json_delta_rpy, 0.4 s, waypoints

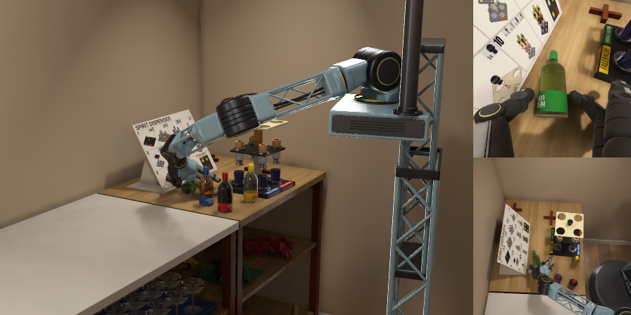R 793 -178 34, 7 -71 -70, -100 -9 0, 66, tips 0 -46 176, 30 112 167, 0 43 178, -30 113 166. Base. Camera -183 2366 827, 28 -93 -24, -96 -29 1

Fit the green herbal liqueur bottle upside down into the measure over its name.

{"arm": {"position": {"x": -2.2, "y": 16.5, "z": -0.2}, "thumb": {"thumb_x": 0.0, "thumb_y": -0.1, "thumb_z": 0.0}, "index": {"index_x": 0.0, "index_y": 12.0, "index_z": -10.0}, "middle": {"middle_x": 0.0, "middle_y": 0.2, "middle_z": 0.0}, "ring": {"ring_x": 0.0, "ring_y": 11.6, "ring_z": -9.8}}, "base": {"forward": -0.1, "left": 0.0, "turn_left": 0.0}}
